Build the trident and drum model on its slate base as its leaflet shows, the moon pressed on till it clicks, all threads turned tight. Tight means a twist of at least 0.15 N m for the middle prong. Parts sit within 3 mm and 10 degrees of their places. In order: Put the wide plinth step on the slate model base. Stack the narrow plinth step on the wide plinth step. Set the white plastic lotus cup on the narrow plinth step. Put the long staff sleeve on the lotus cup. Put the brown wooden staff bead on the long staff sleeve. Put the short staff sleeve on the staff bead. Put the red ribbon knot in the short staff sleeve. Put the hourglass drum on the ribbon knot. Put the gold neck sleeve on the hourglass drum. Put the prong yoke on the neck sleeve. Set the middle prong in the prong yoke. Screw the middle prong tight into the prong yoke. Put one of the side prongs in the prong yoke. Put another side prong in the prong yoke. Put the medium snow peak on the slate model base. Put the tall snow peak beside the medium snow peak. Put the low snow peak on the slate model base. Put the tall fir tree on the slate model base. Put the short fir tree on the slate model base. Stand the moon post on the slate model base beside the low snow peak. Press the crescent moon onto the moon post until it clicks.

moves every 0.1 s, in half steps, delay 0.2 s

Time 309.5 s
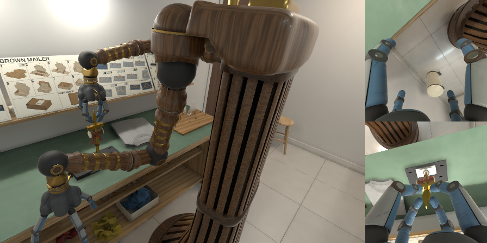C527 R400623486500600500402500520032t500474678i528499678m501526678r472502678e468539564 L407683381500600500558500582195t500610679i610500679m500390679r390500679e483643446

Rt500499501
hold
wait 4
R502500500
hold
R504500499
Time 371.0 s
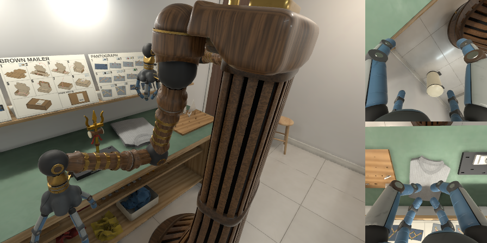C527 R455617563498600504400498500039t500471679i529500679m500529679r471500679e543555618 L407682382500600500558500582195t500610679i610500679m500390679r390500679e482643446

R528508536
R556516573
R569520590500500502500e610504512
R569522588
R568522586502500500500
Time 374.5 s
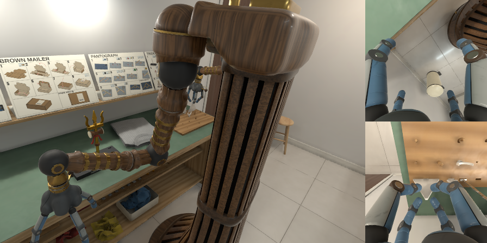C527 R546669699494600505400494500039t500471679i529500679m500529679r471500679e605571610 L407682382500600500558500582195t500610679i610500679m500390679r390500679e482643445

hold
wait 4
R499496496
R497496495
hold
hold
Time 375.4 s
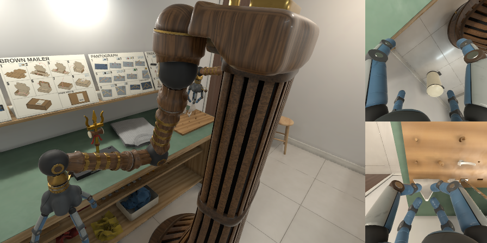C527 R545670699494600506400494500039t500471679i529500679m500529679r471500679e605571610 L407682382500600500558500582195t500610679i610500679m500390679r390500679e482643445

hold
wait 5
R500506498
R500516498
R501530496
R501536496
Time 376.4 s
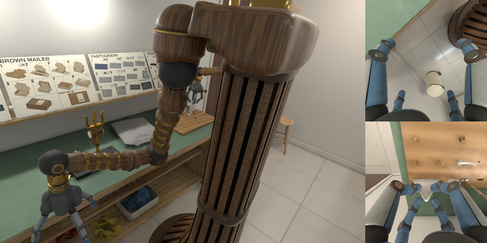C527 R545671699494600506400494500039t500471679i529500679m500529679r471500679e604572610 L407682382500600500558500582195t500610679i610500679m500390679r390500679e482643445

R501530496
R500514498e487504502
R501504496
R501498496
hold
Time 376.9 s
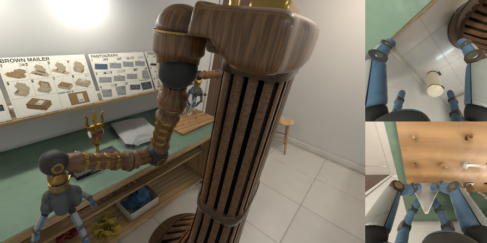C527 R545678699494600506400494500039t500471679i529500679m500529679r471500679e602576610 L407682382500600500558500582195t500610679i610500679m500390679r390500679e482643445

hold
Rt500503500i498500500m500497500r503500500
Rt500505500i495500500m500494500r505500500
Rt500505500
Rt500505500i495500500m500494500r505500500
Rt500505500i495500500m500494500r505500500
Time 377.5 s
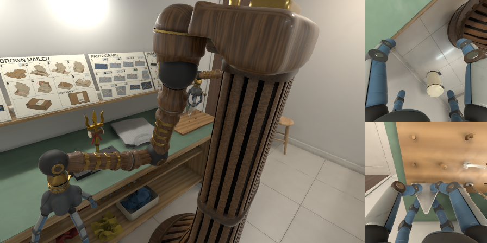C527 R545678699494600506400494500032t500474679i526500679m500526679r474500679e602575610 L407682382500600500558500582195t500610679i610500679m500390679r390500679e482643445

Rt500505500i495500500m500494500r505500500
Rt500505500i495500500m500494499r505500500
Rt500505500i495500500m500494499r505500500
Rt500505500i495500500m500494500r506500500
Rt500505500i494500500m500495500r506500500
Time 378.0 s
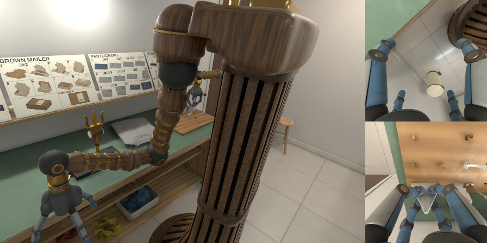C527 R545678699494600506400494500016t500482679i519500679m500517679r481500679e602575610 L407682382500600500558500582195t500610679i610500679m500390679r390500679e482643445

Rt500501499i498500499m500498499r502500499
Rt500505496i492501495m501492494r508499494
Rt500509494i486501491m501485490r514499491
Rt500512493i483501490m501482489r517499490
Ri485502491
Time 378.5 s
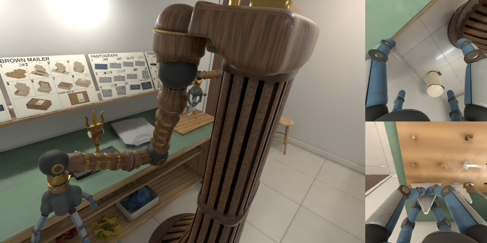C527 R545679699494600506400494500009t500485678i515499678m499514678r485501678e602575610 L407682382500600500558500582195t500610679i610500679m500390679r390500679e482643445

Ri487503492r515497491
Rm502484490
Ri488504493
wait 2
R501486496i488505493r515496492
R499474492500498500500
R492452476500492500500
R486436457500486500500i488506493m503484490r514495491
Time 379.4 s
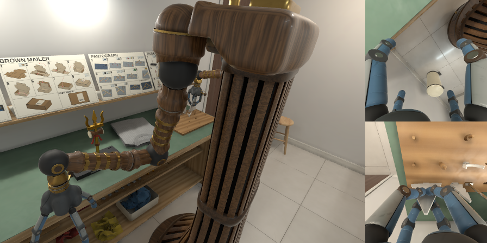C527 R545677699494600506400494500007t500486678i513498677m499513678r487502678e602575610 L407682382500600500558500582195t500610679i610500679m500390679r390500679e482643445

R478432431500476498500e551464489
R468436409500468498500e551462489
R460446397500464498500e543472488
R454458394501462496500i488507493r514494492e530478491
R449466393499460496500e514478499
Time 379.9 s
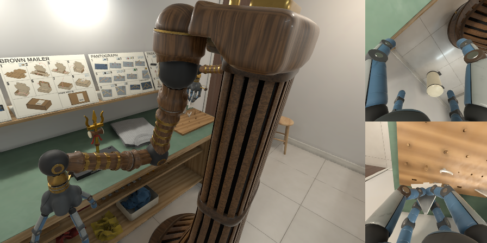C527 R539661682494600507402496479007t500486678i513498677m499513678r487501677e615567607 L407682382500600500558500582195t500610679i610500679m500390679r390500679e482643445

R442472394496458497500e504484503
R434480396498458498500e490488508
R429486399498458498500i488508493m504484490r514493491
R425490401498458498500
R422494402498458498500
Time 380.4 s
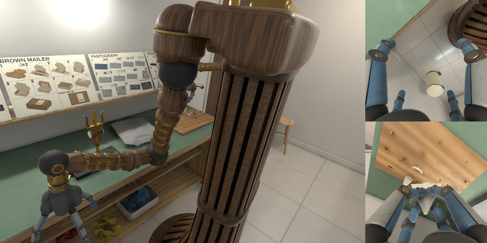C527 R523654654495600506417499444007t500486678i513498677m499513678r487501678e620562606 L407682382500600500558500582195t500610679i610500679m500390679r390500679e482643445

R420496406499458496500e444494528
R419498408499458496500e435492531
R417500407498458498500t499511494i488509493r514492492e430500528
R417500407498458498500e426508525
R417500409500458498500e416506525
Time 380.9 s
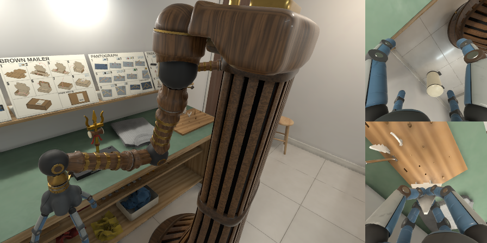C527 R502653629497600504445502417007t500486678i513498677m499513678r487501677e607560612 L407682382500600500558500582195t500610679i610500679m500390679r390500679e482643445

R417502409500460498500e412506522
R417502409498460500500e405504519
R417502409498460500500t499511493r514491491
R419500410500458498500
R417500409500458498500
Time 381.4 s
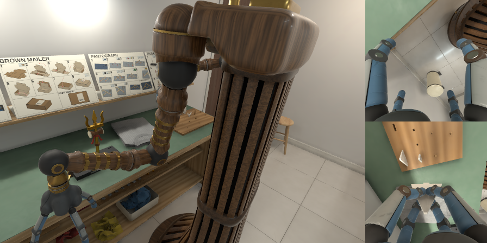C527 R479654605497600503481502402007t500486678i513499677m499513678r486501678e584561618 L407682382500600500558500582195t500610679i610500679m500390679r390500679e482643446

R417502409500460500500
R417504409500460500500t499511494i489510493m505484490r514490492e387502493
R419502412500458500500
R417502411498458500500
R417504411498460500500
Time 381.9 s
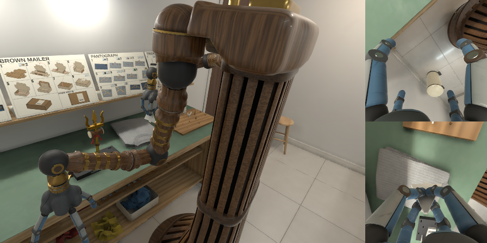C527 R457655580498600502521502402007t500486678i513499677m499513678r486501678e555563619 L407682382500600500558500582195t500610679i610500679m500390679r390500679e482643446

R419504410500460500500e386500467
R419502410500460500500
R419502412500460500500
R419504412498458500500t499512493m506484490
R419504412498458502500e399502441
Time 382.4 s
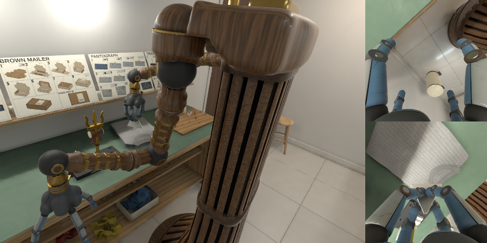C527 R436657558500600501553501415007t500486678i513499677m499513678r487501678e523563610 L407682382500600500558500582195t500610679i610500679m500390679r390500679e483643446

R419504412500460502500e402498435
R419504412500460502500t499512493e406502428
R419506412498460502500t499512493e413506423
R420508414498460502500t499512493e412504415
R420510414500460502500t499512493
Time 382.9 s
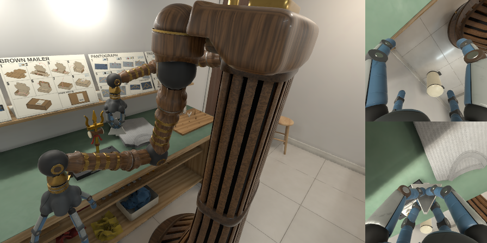C527 R413658534501600500582499442007t500486678i513499677m499513678r487501678e496564593 L407682381500600500558500582195t500610679i610500679m500390679r390500679e483643446

R420510414500458502500t499512493
R422514416498460502500t499512493
R423520419497462504500t499512493e435510390
R431528430499466504500t499512493e448510395
R445532443499472504500t499512493e461516403
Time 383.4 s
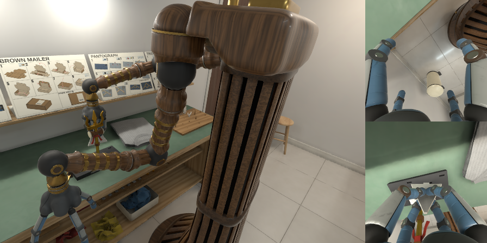C527 R391662510503600499597497478007t500486678i513499677m499513678r487501678e474566566 L407683381500600500558500582195t500610679i610500679m500390679r390500679e483643446

R466530463499482504500t499512493
R481522482499490504500t498512493m507483490
R492512497t498512493
R500506500t498512493
Rt498512493
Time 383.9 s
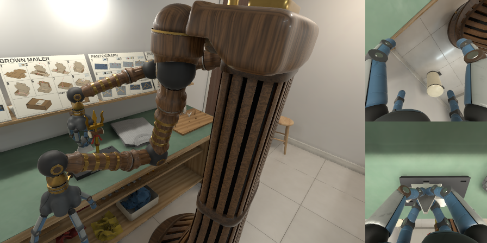C527 R377670495503600498600497501007t500486678i513499677m499513678r487501678e465569544 L407683381500600500558500582195t500610679i610500679m500390679r390500679e483643446

Rt498512493
Rt498512493
Rt498512493
Rt498512493
Rt498512493
R504498503t498512493
R505498505t498512493
Rt498512492
